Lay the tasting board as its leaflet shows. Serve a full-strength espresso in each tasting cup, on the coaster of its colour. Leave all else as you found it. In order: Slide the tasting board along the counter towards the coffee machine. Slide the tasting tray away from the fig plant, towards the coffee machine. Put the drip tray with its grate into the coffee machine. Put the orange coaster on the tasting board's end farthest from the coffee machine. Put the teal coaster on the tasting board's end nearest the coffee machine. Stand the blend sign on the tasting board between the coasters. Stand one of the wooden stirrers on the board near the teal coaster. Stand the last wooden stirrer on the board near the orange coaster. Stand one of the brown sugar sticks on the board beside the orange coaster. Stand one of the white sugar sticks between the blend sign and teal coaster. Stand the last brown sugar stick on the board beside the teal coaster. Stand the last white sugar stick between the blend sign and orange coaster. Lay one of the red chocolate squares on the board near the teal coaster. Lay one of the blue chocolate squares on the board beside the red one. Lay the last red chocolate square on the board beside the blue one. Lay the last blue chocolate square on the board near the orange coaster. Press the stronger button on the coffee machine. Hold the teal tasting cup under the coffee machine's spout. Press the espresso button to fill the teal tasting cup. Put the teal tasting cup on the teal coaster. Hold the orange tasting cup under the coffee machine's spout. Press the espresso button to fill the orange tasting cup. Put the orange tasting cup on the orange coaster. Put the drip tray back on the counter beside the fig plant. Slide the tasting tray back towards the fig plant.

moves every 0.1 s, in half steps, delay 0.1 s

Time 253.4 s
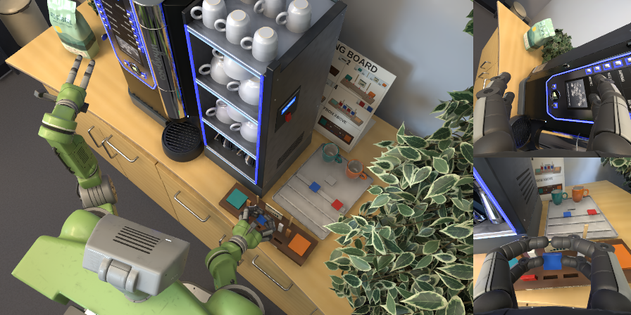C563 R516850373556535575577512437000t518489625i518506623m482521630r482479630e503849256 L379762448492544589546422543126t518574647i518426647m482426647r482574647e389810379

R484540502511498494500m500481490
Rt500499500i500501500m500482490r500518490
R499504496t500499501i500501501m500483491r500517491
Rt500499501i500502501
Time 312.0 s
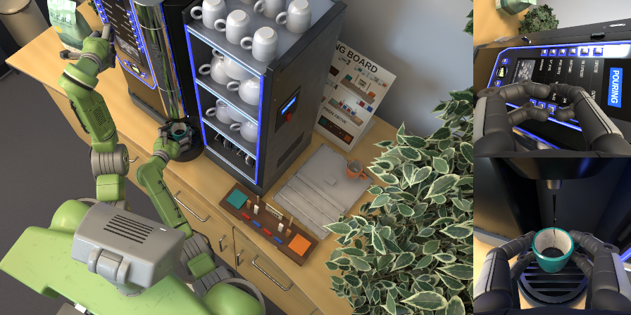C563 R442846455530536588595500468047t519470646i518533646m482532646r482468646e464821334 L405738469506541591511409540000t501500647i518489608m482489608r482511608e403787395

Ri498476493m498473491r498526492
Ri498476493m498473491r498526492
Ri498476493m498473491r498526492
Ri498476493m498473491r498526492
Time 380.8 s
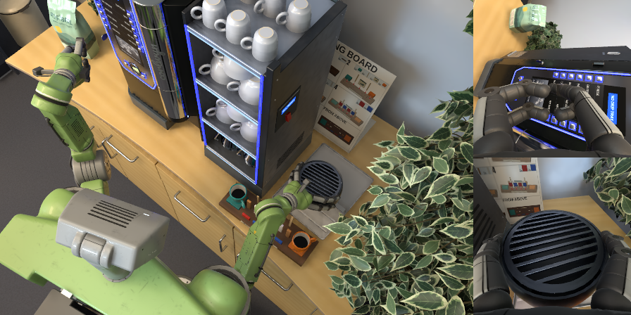C563 R561833396566547559566501425126t517421643i518581641m482586638r482417640e489836296 L386742460500541591509409541000t500500647i518489608m482489608r482511608e387793392

hold
R500500500
R498500501t500522506i501459509m501459512r501551510
Ri501459509m501459512r501552510
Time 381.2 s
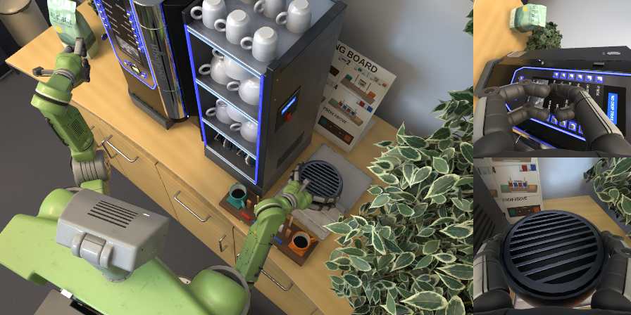C563 R561834396566547558566501425126t517421643i518581641m482586638r482417640e489836296 L386742460500541591509409541000t500500647i518489608m482489608r482511608e387793392

Ri501458509m501459512r501552510
Ri501458509m501459512r501552510
Ri501458509m501459512r501552510
Ri501458509m501459512r501552510 B504499500
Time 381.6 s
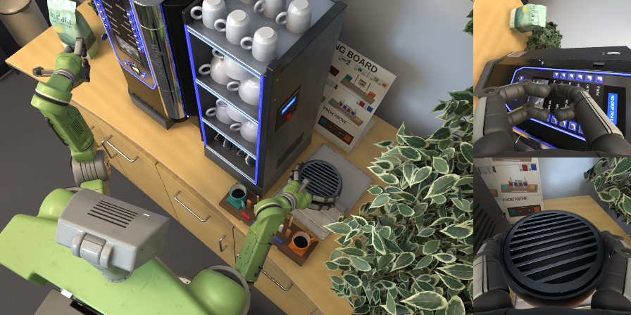C563 R561834396566547558566501425126t517421643i518581641m482586638r482417640e489836296 L386742460500541591509409541000t500500647i518489608m482489608r482511608e387793392

Ri501459509m501459512r501552510 B514497500
Ri501458509m501459512r501552510 B527494500
Ri501459509m501459512r501552510 B537492500
R509506507498500501500t500521506i501458509m501459512r501552510 B540491500
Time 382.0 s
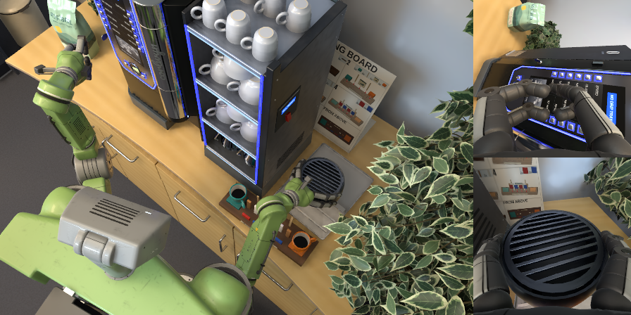C563 R565832401566546559566501425126t517421643i518581641m482586638r482417640e496836304 L389742464500540592508409540000t500500647i518489608m482489608r482511608e394793400

Ri501459509m501459512r501553510 B535492499
Ri501459509m501459512r501553510 B524495499
Ri501459509m501459512r501553510
Ri501459509m501459512r501553510
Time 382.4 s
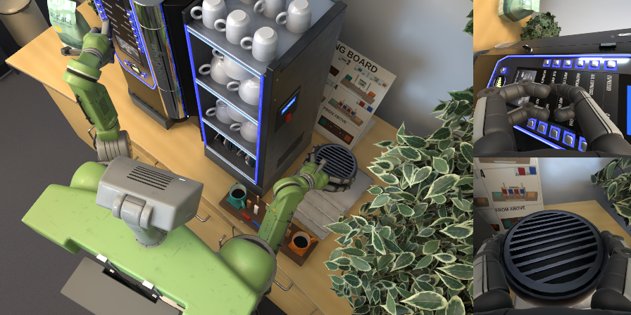C563 R576835414566548558566500425126t517421643i518581641m482586639r482417640e503836312 L402743478500541591510409541000t500500647i518489608m482489608r482511608e401793408

Ri501459509m501459512r501553510
Ri501459509m501459511r501553510
Ri501459509m501459511r501553510
Ri501459509m501460511r501554510
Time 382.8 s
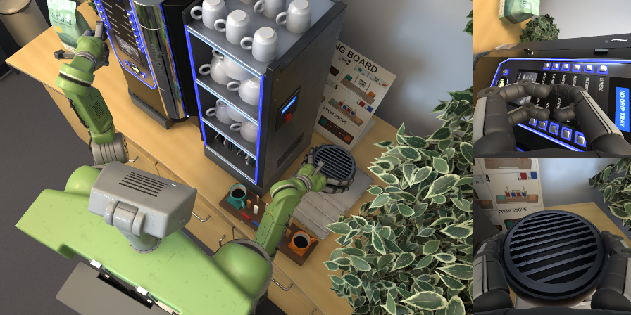C563 R573833411566547558566500425126t517421643i518581641m482586639r482417640e503836312 L398742474500541591509409540000t500500647i518489608m482489608r482511608e401793408

Ri501459508m501459511r501554509
Ri501459509m501460511r501554510
Ri501459508m501459511r501554509
Ri501459508m501460511r501554509
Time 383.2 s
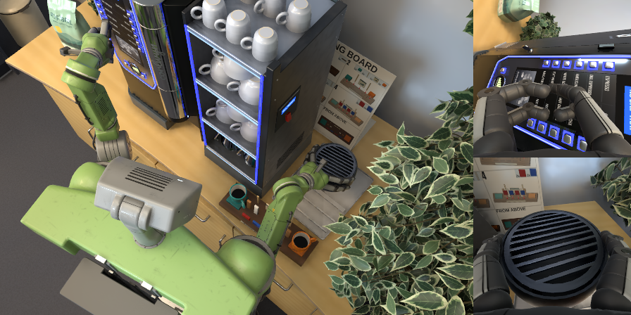C563 R575834412566547558566500425126t517421643i518581641m482586639r482416640e503836312 L400743476500541591509409541000t500500647i518489608m482489608r482511608e401793408

R501498497t500521506i501459509m501460511r501554510 L499498496
R512504504i501459508m501460511r501554509
R524508508i501459508m501460511r501554509
R534512511500498500500i501460508m501459511r501554509
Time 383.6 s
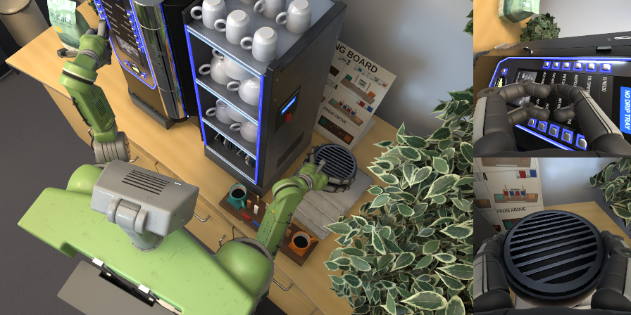C563 R576834412566547558566500425126t517421643i518581641m482586639r482417640e504836313 L399742476500541591509409541000t500500647i518489608m482489608r482511608e401793408

R541514512i501459508m501460511r501555509
R552518513i501459509m501460512r501555510
R562522517502498499500i501459508m501460511r501555509
R574522521i501459509m501460511r501555509
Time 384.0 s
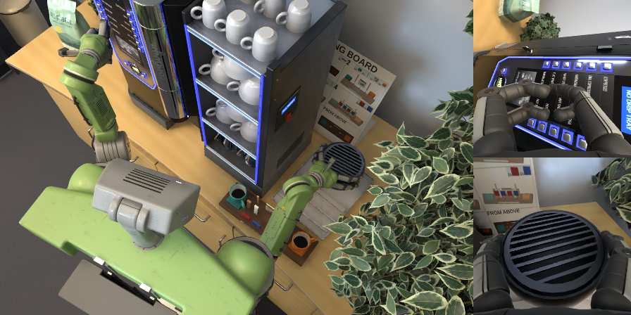C563 R586838416566547559567500425126t517421643i518581641m482586639r482416640e508836319 L400742476500541591509409541000t500500647i518489608m482489608r482511608e401793408

R585522521i501460508m501459511r501555509
R590514517500504500500i501459508m501460511r501555509
R590510513500508500500t500520506i501459509m501460511r501555509
R587508514501510497500i501459508m501460511r501555509
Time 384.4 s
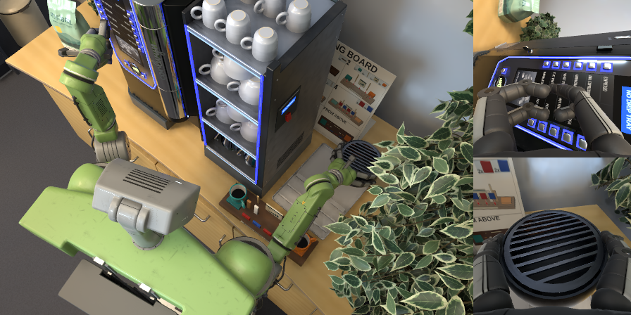C563 R607844421567547557565500424126t517421643i518581641m482586639r482416640e518834328 L400743476500541591509409541000t500500647i518489608m482489608r482511608e401793408

R581510517501514497500i501460508m501460511r501555509
R576516521500516500500i501460508m501460511r501555509
R571522525500516500500i501460508m501460511r501556509
R565526525500516500500i501459509m501460511r501556509
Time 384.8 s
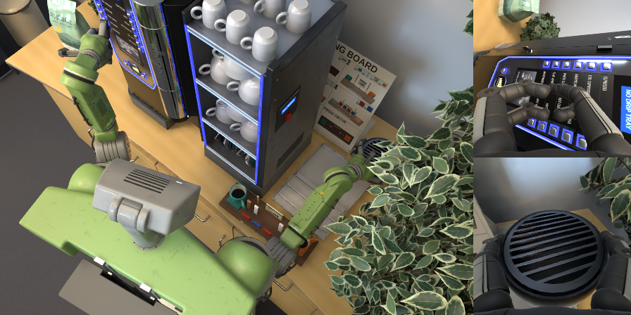C563 R622847426572547551558500419126t517420643i518580641m482586639r482416640e528829338 L400742475500541591509409541000t500500647i518489608m482489608r482511608e401793408

R561534520500514500500i501460509m501461511r501556510
R555532516i501460509m501460511r501556510
R544530515503498501500i501460509m501460511r501556510
R531526514503492501500i501460508m501460511r501556509
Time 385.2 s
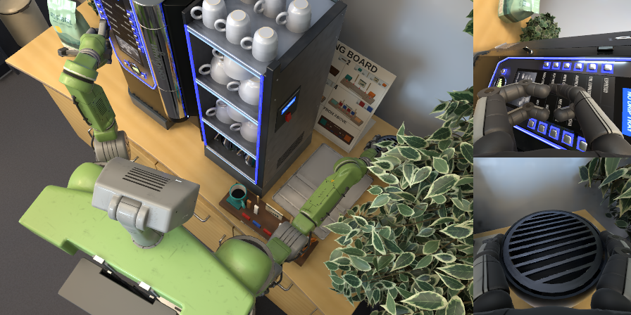C563 R635854431576547546552499415126t517421643i518580641m482586639r482416640e536823345 L400743476500541591509409541000t500500647i518489608m482489608r482511608e401793408

R519524510502490499500i501460508m501460511r501557509
R507520506i501460509m501460511r501557509
R501516502i501460508m501460511r501557509
R500510500500498500500i501460508m501460511r501557509
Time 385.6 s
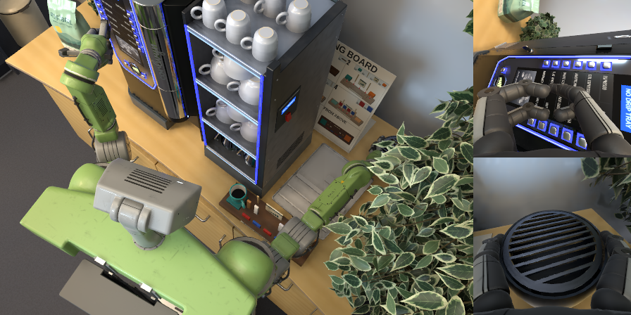C563 R639860434573547550556500417126t517421643i518580641m482586639r482416640e540822347 L400742476500541591509409541000t500500647i518489608m482489608r482511608e401793408

R499508498i501460508m501460511r501557509
Ri501460508m501460511r501557509
Ri501460509m501460511r501557509
Ri501460509m501461511r501557509
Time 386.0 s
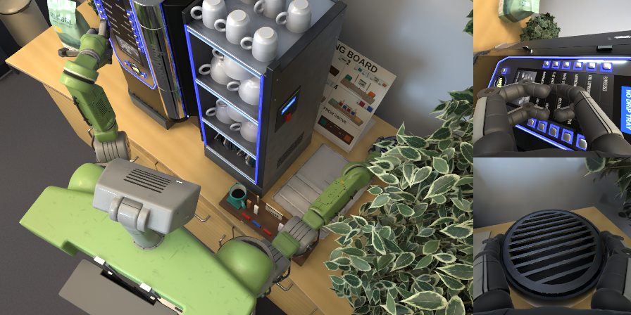C563 R639861434573546550557500418126t517420643i518581641m482586639r482416640e540821347 L400742475500541591509409541000t500500647i518489608m482489608r482511608e401793408

Ri501460509m501461511r501558509
R499500498t500514504i501472508m501473509r501540510
Rt500504502i500492504m500492504r500511505
Rt500499500i500501500m500501500r500499500
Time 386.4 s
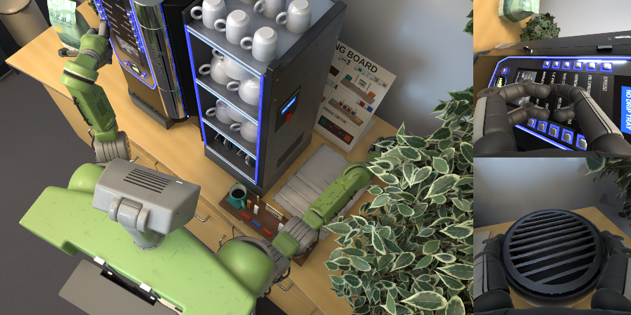C563 R639862434573546550557500418126t517420642i518581641m482587638r482416640e540821347 L400742476500541591509409541000t500500647i518489608m482489608r482511608e401793408

Rt500499499i500501499m500501499r500499499
Rt500498499i500501499m500501499r500499499
Rt500498498i500501498m500502498r500498498
Rt500492494i500507496m500507496r500493496
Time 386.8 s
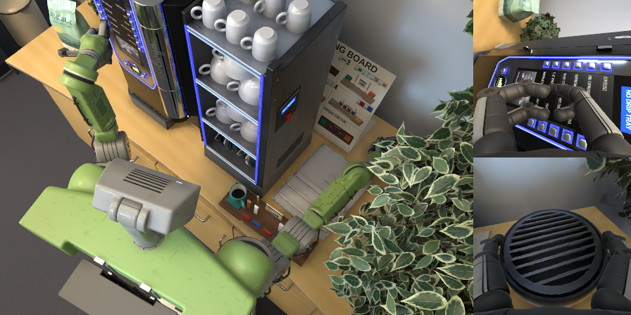C563 R639862434573547550557500418126t517418641i518584639m482589637r482413638e540821347 L400742476500541591509409541000t500500647i518489608m482489608r482511608e401793408

Rt501489492i500514492m500510495r500490494
Ri500511494m500506497r500493496
Rt501495496i500504497m500501499r500498498
R497496497m500497501 L498498494
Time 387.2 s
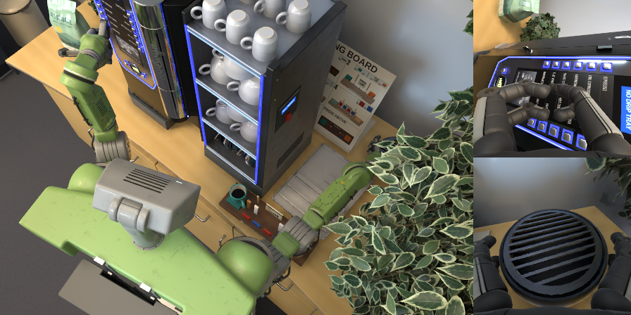C563 R639862434573547550557500418126t518407634i518596633m482597632r482405633e540821347 L400742476500541591509409541000t500500647i518489608m482489608r482511608e401793408

R492490490 L487498483
R483484483i500501500 L479498472
R475474473 L472500466
R466464468500498500500m500501500 L470498464
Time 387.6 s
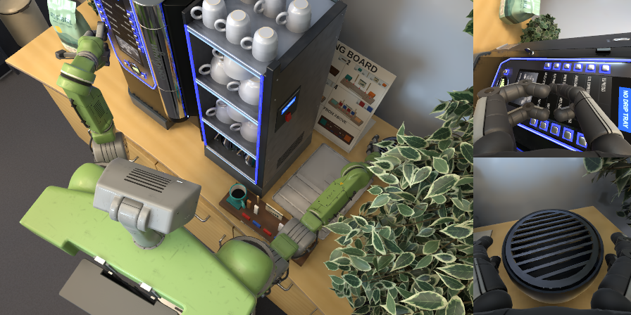C563 R636859431573547550557500418126t518406632i518595633m482594634r482406634e537825343 L396742471500541591509409540000t500500647i518489608m482489608r482511608e398793406

R455458461500496500500 L472498466
R445454461500494500500 L472500466
R430446477500494496500i500504497e477514479 L472500466e481500471
R416440493500494494500i500509493e453520477 L473498467
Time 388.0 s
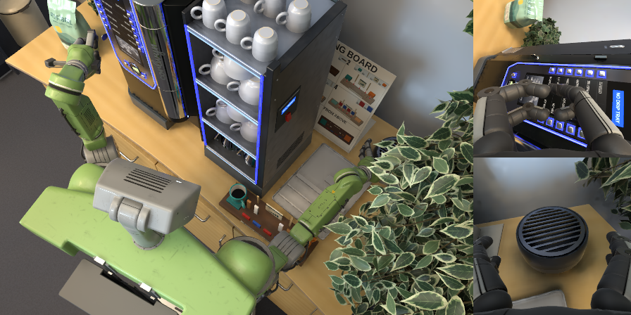C563 R625854425570548553560502420126t518406632i518586639m482595633r482407634e527831335 L391743465500541591509409540000t500500647i518489608m482489608r482511608e392793400

R402444496498492494500i500511491e451520478 L482498479
R397462494497492497500i500513490e450518474
R394478491497492499500i500504497
R396484484497492499500i500502499 L504500500
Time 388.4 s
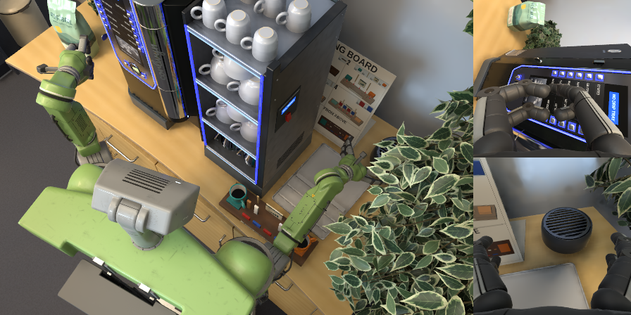C563 R604844424568546557564501423126t518406632i518593634m482595633r482407634e516835327 L388742462500541591509409540000t500500647i518489608m482489608r482511608e391793399

R399476470
R405466457500496500500
R412458443500496500500
R423454437500496500500
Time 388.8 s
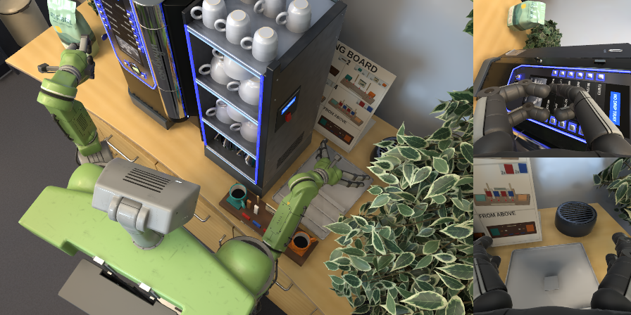C563 R583838417566547559567500425126t518406632i518595633m482595634r482407634e505837315 L389743462500541591509409541000t500500647i518489608m482489608r482511608e391793399

R436456439
R447460445500498500500
R457466454
R466470461498498501500
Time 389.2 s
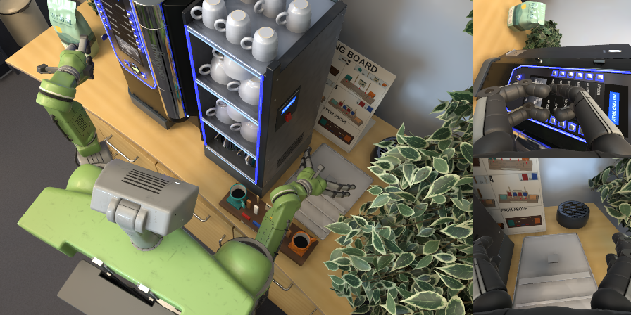C563 R568828403565546561568500427126t518406632i518595633m482595634r482407634e499836304 L388743462500541591509409541000t500500647i518489608m482489608r482511608e391793399

R476478471
R483484478
R493492488
R498496494
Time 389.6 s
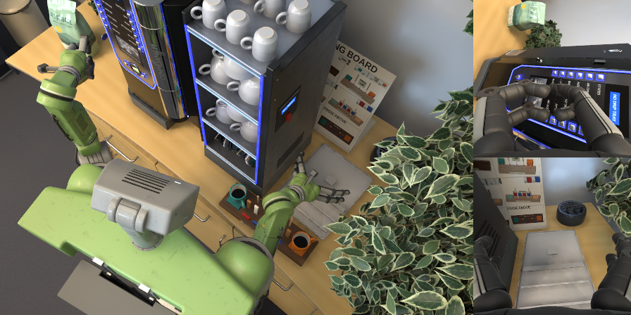C563 R564825399564547561569500427126t518406632i518595633m482595634r482407634e498835301 L388743462500541591509409541000t500500647i518489608m482489608r482511608e391793399

hold
hold
Rt500500501i500499501
Rt500503503i500496503m500496502r500502502
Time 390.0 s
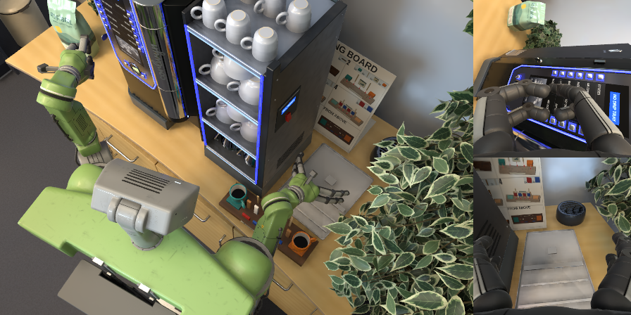C563 R564825399564547561569500427126t518406632i518595633m482595634r482407634e498835300 L388743462500541591509409541000t500500647i518489608m482489608r482511608e391793399

Rt500510508i500490508m500490507r500509507
Rt500516512i500484511m500483511r500516511
Rt500516510i500483510m500483510r500517510
Rt500510506m500488507r500512507
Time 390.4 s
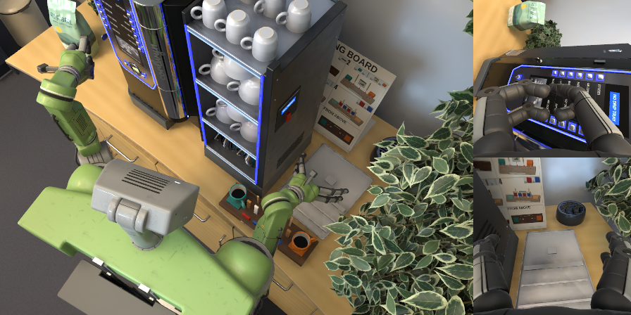C563 R564825399564547561569500427126t518419643i518583642m482583642r482417642e498835301 L388743462500541591509409541000t500500647i518489608m482489608r482511608e391793399

hold
hold
hold
R502506499496500506500
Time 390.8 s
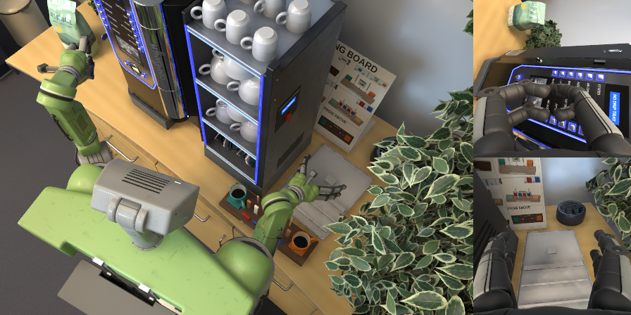C563 R564825399564547561569500427126t518426647i518575646m482574647r482426647e498835301 L388743462500541591509409541000t500500647i518489608m482489608r482511608e391793399

R501512504491500510500
R502518510483500513500
R502522512478500517500
R503526514475500520500
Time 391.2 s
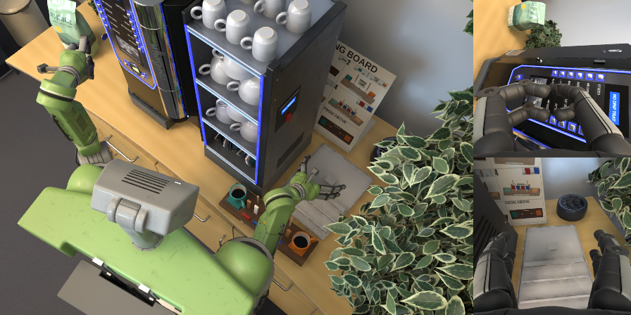C563 R565829401559559555569498428126t518426646i518575646m482574647r482426647e501833308 L388743462500541591509409541000t500500647i518489608m482489608r482511608e391793399

R504530516474500522500
R504530518473500525500
R504530518471500526500
R504530516471500524500
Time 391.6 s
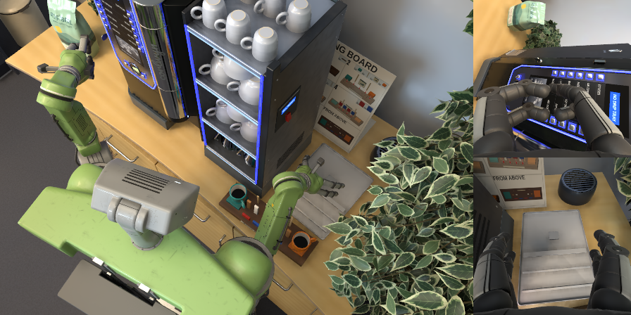C563 R565835404549576543569496428126t518426646i518575646m482574647r482426647e507828320 L388743462500541591509409541000t500500647i518489608m482489608r482511608e391793399

R504530516472500523500
R504532518473500525500
R504532518473498525500
R503532518472498523500
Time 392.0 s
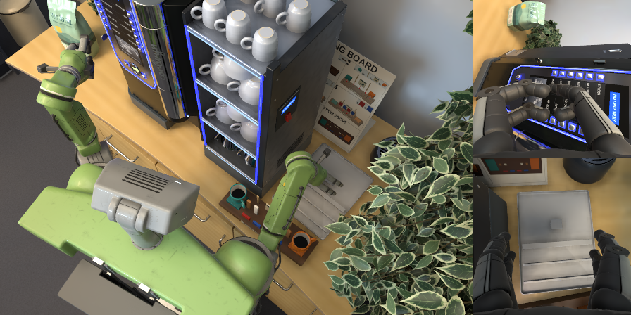C563 R565843408534591525570493429126t518426646i518575646m482574647r482426647e514820333 L388743462500541591509409541000t500500647i518489608m482489608r482511608e391793399

R501536519474500522500
R499542520475500520500
R495548521477500519500
R491552522482500515500
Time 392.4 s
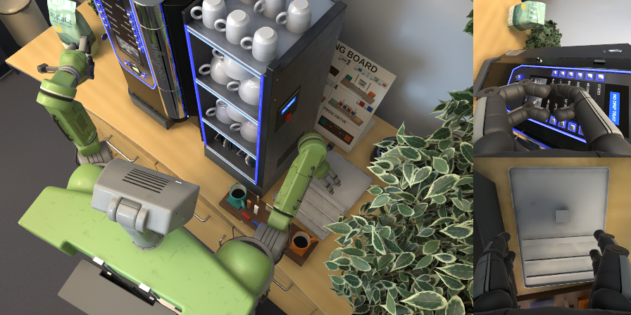C563 R565852412519598506572490431126t518426646i518575646m482574647r482426647e520814345 L388743462500541591509409541000t500500647i518489608m482489608r482511608e391793399

R489552521486500514500
R492546514493500509500
R496538506497500503500
R497528499
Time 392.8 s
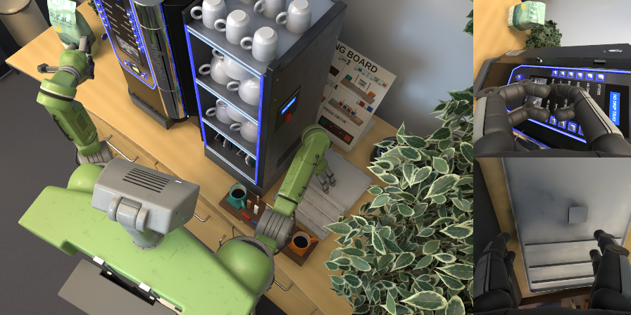C563 R563863416510599496573490432126t518426646i518575646m482574647r482426647e523813351 L388743462500541591509409541000t500500647i518489608m482489608r482511608e391793399

R499518498
R505512492
R513502489
R518500485501498502500
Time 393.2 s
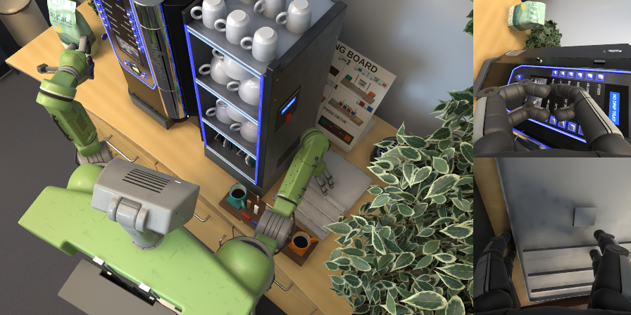C563 R564867415510599496573490432126t518425646i518575646m482574647r482425647e523815350 L388743462500541591509409541000t500500647i518489608m482489608r482511608e391793399

R523498481
R529498474
R533498468
R540500464500498500500
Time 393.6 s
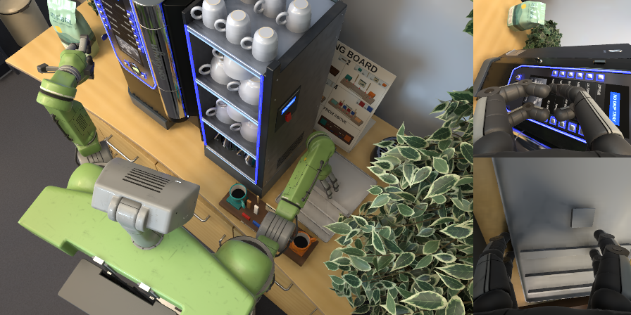C563 R569867412509600496573491433126t518425646i518575646m482574647r482425646e525815347 L388743462500541591509409541000t500500647i518489608m482489608r482511608e391793399

R542500463
R544500462r500502500
R544500462499498498500
R540500466
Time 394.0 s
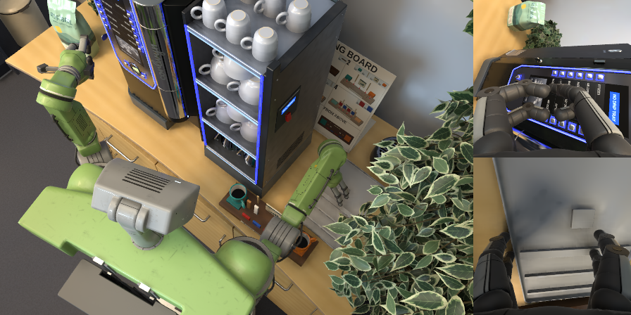C563 R579867403509599496574491434126t518425646i518575646m482574647r482425646e528815344 L388743462500541591509409541000t500500647i518489608m482489608r482511608e391793399

R536498470r500502501
R531498474
R526498478
R519498482500498500500
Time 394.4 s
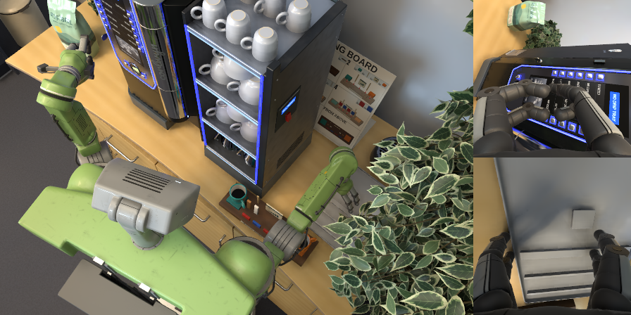C563 R585867398510599496575490434126t518426646i518575646m482574647r482425646e530815341 L388742462500541591509409541000t500500647i518489608m482489608r482511608e391793399

R512498487r500503501
R500494496
R491486504
R484472508
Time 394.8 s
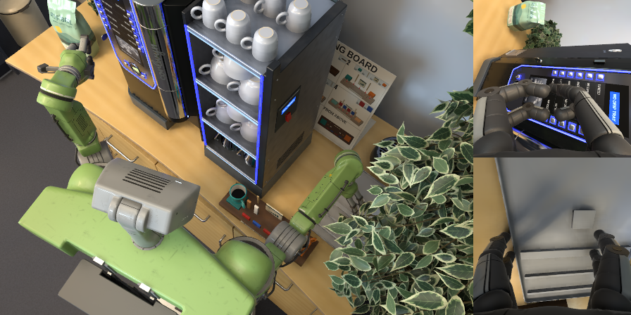C563 R586865397510599496575490435126t518426646i518575646m482574647r482428647e530815341 L389742462500541591509409541000t500500647i518489608m482489608r482511608e391793399

R479458506r500499500
R468444506506500498500
R455434506512500498500
R444428504520498497500r500499500
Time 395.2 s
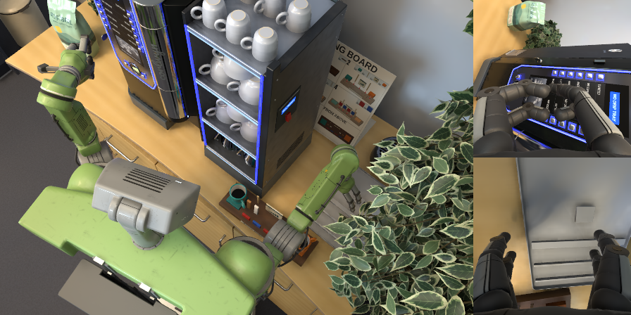C563 R580854399511599501575492435126t518426646i518575646m482574647r482427647e527812339 L389743462500541591509409541000t500500647i518489608m482489608r482511608e391793399

R439428504524498495500
R444438504521498494500
R454450502518498496500
R475472501510500498500
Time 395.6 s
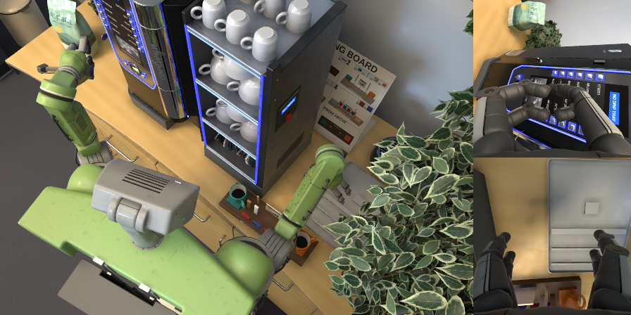C563 R568841400516597517576499435126t518426646i518575646m482574647r482426647e519814333 L388742462500541591509409541000t500500647i518489608m482489608r482511608e391793399

R494492500
R500500500501500502500
hold
hold
